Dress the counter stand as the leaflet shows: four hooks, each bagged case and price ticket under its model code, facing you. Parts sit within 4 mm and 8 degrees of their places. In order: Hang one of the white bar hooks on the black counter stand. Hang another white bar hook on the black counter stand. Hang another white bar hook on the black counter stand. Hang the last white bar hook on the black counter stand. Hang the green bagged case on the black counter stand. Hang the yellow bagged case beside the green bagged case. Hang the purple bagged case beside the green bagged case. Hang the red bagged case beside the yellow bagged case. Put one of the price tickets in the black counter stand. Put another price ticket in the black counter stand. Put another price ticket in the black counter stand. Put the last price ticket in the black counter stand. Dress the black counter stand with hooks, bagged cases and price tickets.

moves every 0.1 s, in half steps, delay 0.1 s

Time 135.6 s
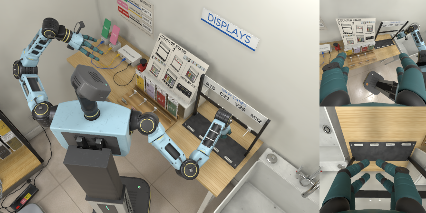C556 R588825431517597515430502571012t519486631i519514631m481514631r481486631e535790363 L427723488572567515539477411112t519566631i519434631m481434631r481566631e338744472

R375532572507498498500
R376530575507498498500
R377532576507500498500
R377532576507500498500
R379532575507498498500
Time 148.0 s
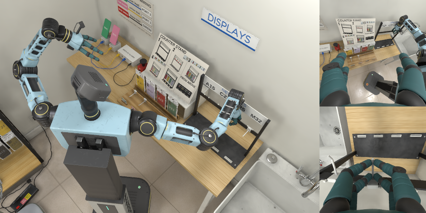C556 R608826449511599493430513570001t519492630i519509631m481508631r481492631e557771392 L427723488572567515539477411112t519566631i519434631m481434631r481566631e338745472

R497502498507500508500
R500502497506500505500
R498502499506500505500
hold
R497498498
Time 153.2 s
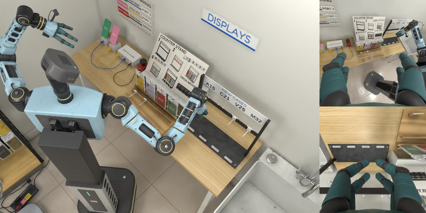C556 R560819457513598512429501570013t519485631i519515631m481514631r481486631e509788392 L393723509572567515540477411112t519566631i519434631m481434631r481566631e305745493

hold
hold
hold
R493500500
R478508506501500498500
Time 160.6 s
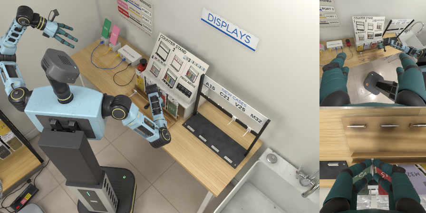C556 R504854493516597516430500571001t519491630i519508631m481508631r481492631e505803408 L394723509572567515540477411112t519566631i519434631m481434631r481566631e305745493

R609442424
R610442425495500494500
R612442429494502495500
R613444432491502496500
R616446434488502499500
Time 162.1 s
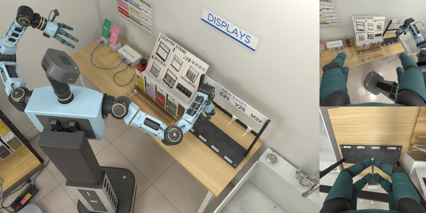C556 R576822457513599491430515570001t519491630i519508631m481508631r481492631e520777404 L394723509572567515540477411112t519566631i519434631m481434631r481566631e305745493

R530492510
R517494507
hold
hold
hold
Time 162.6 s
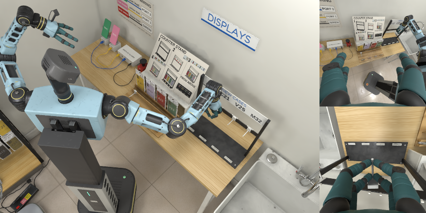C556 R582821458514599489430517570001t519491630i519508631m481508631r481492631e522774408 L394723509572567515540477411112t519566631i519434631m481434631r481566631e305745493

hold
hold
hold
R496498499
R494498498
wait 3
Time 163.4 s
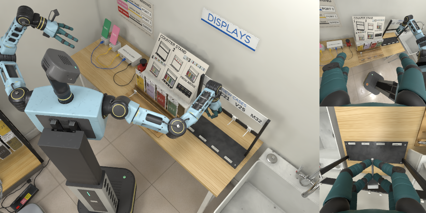C556 R581821459514598490430517570001t519491630i519508631m481508631r481492631e522774408 L394723509572567515540477411112t519566631i519434631m481434631r481566631e305745493

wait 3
R507494508
R516494519500502500500
R526492529
R529492534
R528492533
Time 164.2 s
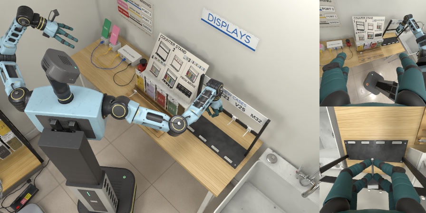C556 R584821461513599489431517570001t519491630i519508631m481508631r481492631e524772411 L394723509572567515540477411112t519566631i519434631m481434631r481566631e305745493

R524494528
R521496523
R520496517
R513498510
R506502505
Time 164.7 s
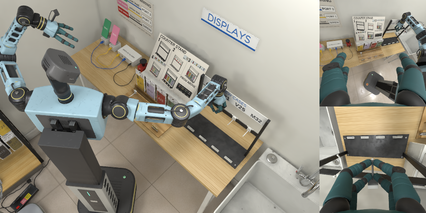C556 R590820467513598489431517570001t519491630i519508631m481508631r481492631e527762421 L394723509572567515540477411112t519566631i519434631m481434631r481566631e305745493

R500508500
R500514500
R501522498
R500522500
R496516499
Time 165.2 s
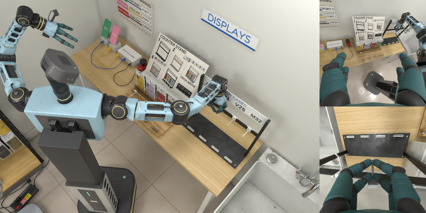C556 R590822468514598489431517570001t519491630i519508631m481508631r481492631e527761422 L394723509572567515540477411112t519566631i519434631m481434631r481566631e305744493

R492508501
R492504501502500501500
R493502500503500502500
R496502499506500505500
R497502498506500505500
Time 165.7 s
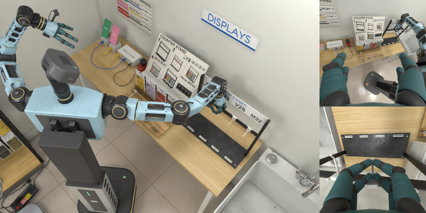C556 R590825468513599490431517570001t519491630i519508631m481508631r481492631e527761421 L394723509572567515540477411112t519566631i519434631m481434631r481566631e305744493

R497500498508500506500
R497500498507500508500
R497502498507500508500
R497502498505500506500
R497502498506500505500
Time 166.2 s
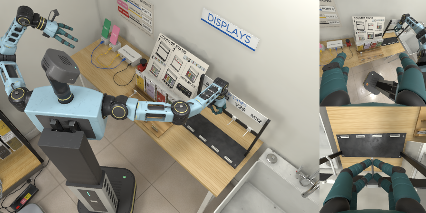C556 R589826468508600495430509571001t519491630i519508631m481508631r481492631e527761422 L394723509572567515540477411112t519566631i519434631m481434631r481566631e305745493

R498502496506500505500
hold
hold
R497498498
hold
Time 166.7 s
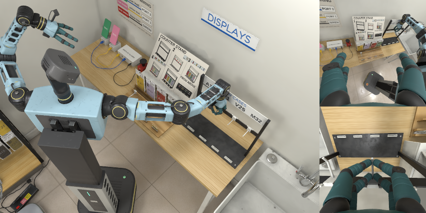C556 R589826468505600498430505571001t519491630i519508631m481508631r481492631e527761422 L394723509572567515540477411112t519566631i519434631m481434631r481566631e305745493

hold
Rt500502499i500497499m500497498r500504498
Rt500501500i500501500m500501500r500501500
Rt500498500i500502500m500502500r500498500
Rt500495500i500504500m500504500r500495500
hold
Rt500498500
hold
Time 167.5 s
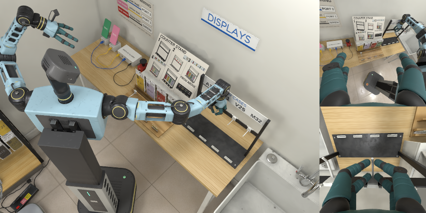C556 R589826468505600498430505571008t519487630i519511631m481511631r481488631e527761422 L394723509572567515540477411112t519566631i519434631m481434631r481566631e305745493

Rm500501500
R492488494m500501500
R489470492
R473460480503498500500i500501500m500501500r500499500
R452458457510498497500t500499500i500502500m500501500
R429470435516500492500m500501500
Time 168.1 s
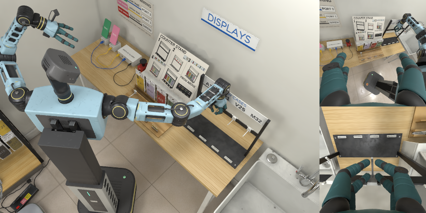C556 R587823468505600499429504571010t519487630i519513631m481513631r481486631e525768416 L394723509572567515540477411112t519566631i519434631m481434631r481566631e305745493

R408484419522500487500e427616366
R391502432524502485500
R378522467520500487500m500501500
R372536505516500489500
R371548534510500493500
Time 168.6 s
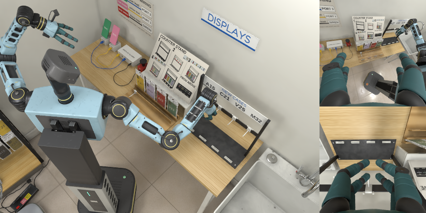C556 R570821457514598512430501571012t519486631i519514631m481514631r481486631e513786396 L394723508572567515540477411112t519566631i519434631m481434631r481566631e305745493

R371552549509500494500
R374552556508500496500
R374552559508500496500
R374550559507498498500
R375550562506498499500
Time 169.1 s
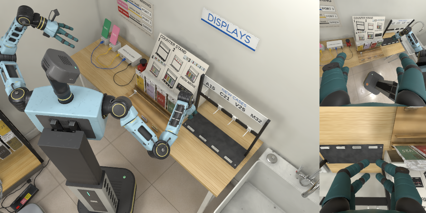C556 R546831466520596518430501571012t519486631i519514631m481515631r481486631e502795389 L394723509572567515540477411112t519566631i519434631m481434631r481566631e305745493

R377548566
R379548570
R381546574
R382546575
R384544576500500503500
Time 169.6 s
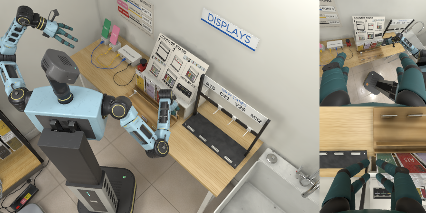C556 R522841480521596519430501571012t519486631i519514631m481515631r481486631e501799394 L394723509572567515540477411112t519566631i519434631m481434631r481566631e305745493

R387542578499500504500
R389542582497498508500e491544600
R391540586494498508500
R392540589493498510500
R392538592493498510500
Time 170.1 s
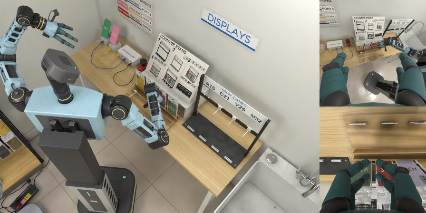C556 R500851496519597517430501571012t519486631i519514631m481515631r481486631e501807412 L394723509572567515540477411112t519566631i519434631m481434631r481566631e305744493

R395536594492498511500
R397534595492498511500
R399534597490500513500
R399534597490500513500
R400534598490500513500
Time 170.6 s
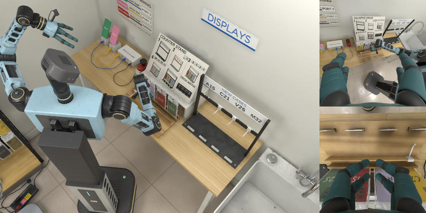C556 R480859516512599511430501571012t519486631i519514631m481515631r481486631e491814436 L394723509572567515540477411112t519566631i519434631m481434631r481566631e305744493

R400534598490498513500
R400536598490498513500
R411546586492498511500
R430562565494498508500
R456564539
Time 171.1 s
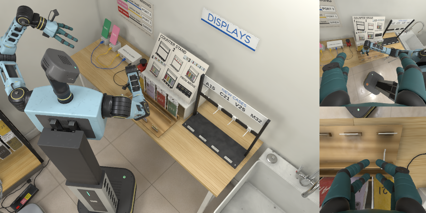C556 R460867536503600502430501571012t519486631i519514631m481515631r481486631e475812459 L393723509572567515540477411112t519566631i519434631m481434631r481566631e305744493

R477552518500500503500
R492532504
hold
hold
hold
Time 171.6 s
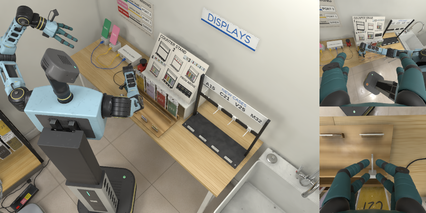C556 R455876541501600501430500571012t519486631i519514631m481515631r481486631e468809466 L393723509572567515540477411112t519566631i519434631m481434631r481566631e305744493

hold
hold
hold
R502498497
R504498498
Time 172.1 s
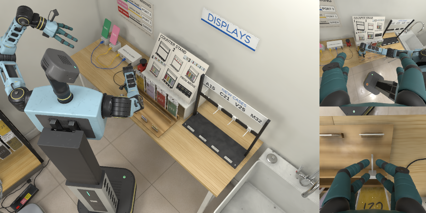C556 R455876541501600501430500571012t519486631i519514631m481515631r481486631e468809466 L393723509572567515540477411112t519566631i519434631m481434631r481566631e305744493

hold
hold
hold
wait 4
R501516496
R501532496
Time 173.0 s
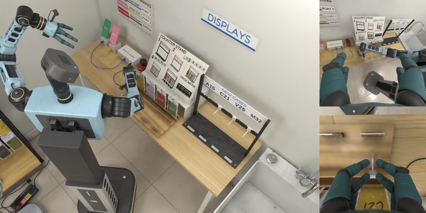C556 R455876541501600501430500571012t519486631i519514631m481515631r481486631e468809466 L393723509572567515540477411112t519566631i519434631m481434631r481566631e305744493

R500544497
R501544498
R501530498
R502516497
hold
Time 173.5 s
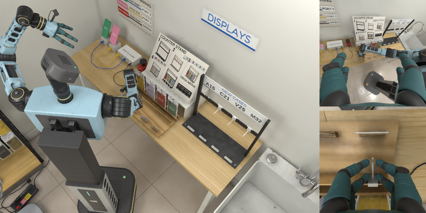C556 R455884541501600501430500571012t519486631i519514631m481515631r481486631e466808468 L393723509572567515540477411112t519566631i519434631m481434631r481566631e305744493

Rt500504500i500495500m500496500r500505500
hold
R500498497i500495500m500496500r500505500
Rt500504500i500495500m500496500r500505500
Ri500495500m500496500r500505500
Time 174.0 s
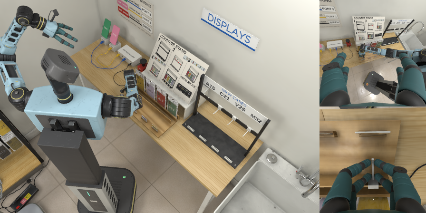C556 R455885541501600501430500571004t519490631i519510631m481511631r481490631e466808467 L393723509572567515540477411112t519566631i519434631m481434631r481566631e305744493

Rt500500501i500499500m500496500r500505500
Rt499500500i500497499m500499500r500503499
Rt500504498i500492496m500495497r500507496
R501496498m500494497
R501480498
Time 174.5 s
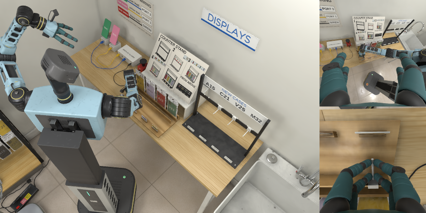C556 R455885541501600501430500571001t519491631i519508631m481509631r481492631e466808467 L393723509572567515540477411112t519566631i519434631m481434631r481566631e305744493

R502458497r500507497
R507438490501500498500
R517428480502500497500
R541432455504500495500
R566440432508500493500
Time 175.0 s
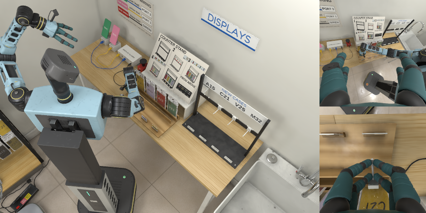C556 R456875540502600502430500571001t519491631i519508631m481509631r481493631e469810464 L393723509572567515540477411112t519566631i519434631m481434631r481566631e305744493

R585448411510500490500
R593452402511500488500
R596454397510500487500e575512392
R596456397510500487500
R597456400510500487500
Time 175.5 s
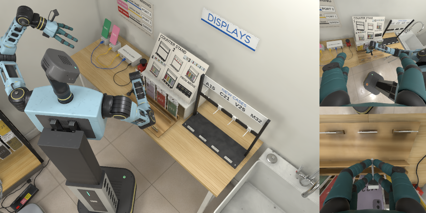C556 R473865522509599510430499571001t519491631i519508631m481509631r481493631e485815445 L394723509572567515540477411112t519566631i519434631m481434631r481566631e305745493

R597454400508500489500
R597452403508500489500
R600452405506500489500
R602450409504500491500
R604448413502500491500e545448406
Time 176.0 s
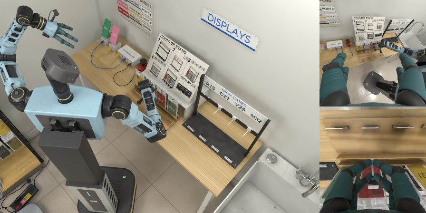C556 R495855501516597517430500571001t519491631i519508631m481509631r481493631e501808417 L394723509572567515540477411112t519566631i519434631m481434631r481566631e305745493

R608444418499500492500e533450415
R609444424
R612442429494500495500
R613440435491502496500
R617436440487502498500
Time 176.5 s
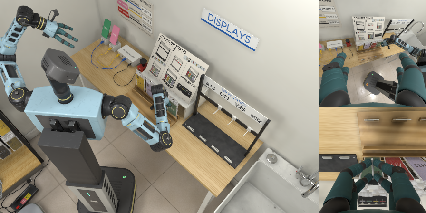C556 R515845487519597516429502571001t519491631i519508631m481509631r481493631e505800403 L394723509572567515540477411112t519566631i519434631m481434631r481566631e305745493

R619436444486502499500
R621434450482502501500
R621432458478502503500i500494498r500506498
R623430464475502504500
R622430473474502505500e560432547
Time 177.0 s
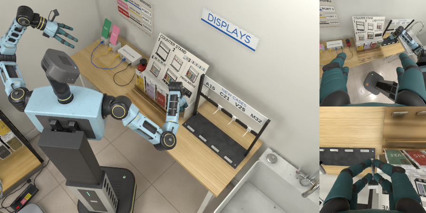C556 R539832477518598505430509571001t519491631i519508631m481509631r481492631e510793400 L394723509572567515540477411112t519566631i519434631m481434631r481566631e305745493

R617436487475504507500e564414552
R604446500478504506500e559410558
R579460511485502504500
R553474516
R529486514
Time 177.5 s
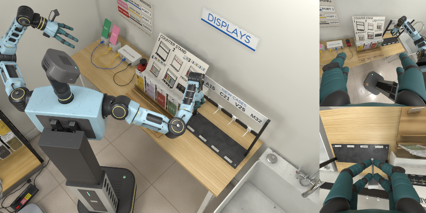C556 R560822475513599490430516570001t519491631i519508631m481509631r481492631e522779410 L394723509572567515540477411112t519566631i519434631m481434631r481566631e305745493

R514492508
R506496502
hold
hold
hold
hold
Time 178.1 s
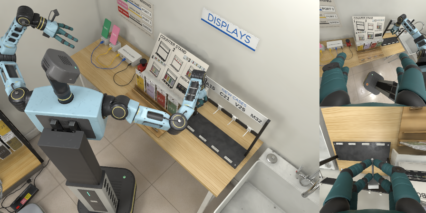C556 R563821477513599489430517570001t519491631i519508631m481509631r481492631e523775414 L394723509572567515540477411112t519566631i519434631m481434631r481566631e305745493

hold
hold
R494498498
hold
R494498498
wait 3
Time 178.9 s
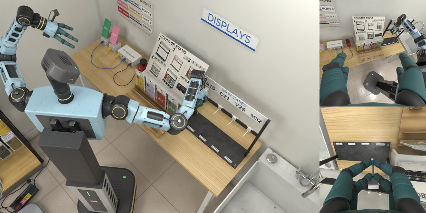C556 R563821477513598489430517570001t519491631i519508631m481509631r481492631e523775414 L394723509572567515540477411112t519566631i519434631m481434631r481566631e305745493

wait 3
R507496508500502500500
R517494517
R527494527501504498500
R532494531501504498500
R529494531
R525494526
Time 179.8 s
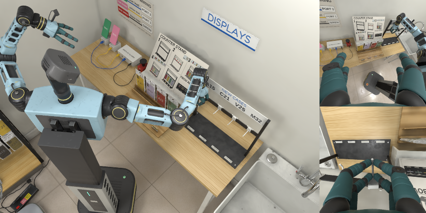C556 R566821481513598489431517571001t519491631i519508631m481509631r481492631e525769418 L394723509572567515540477411112t519566631i519434631m481434631r481566631e305745493

R521496523
R520496517
R514496511
R508500503
R503508500
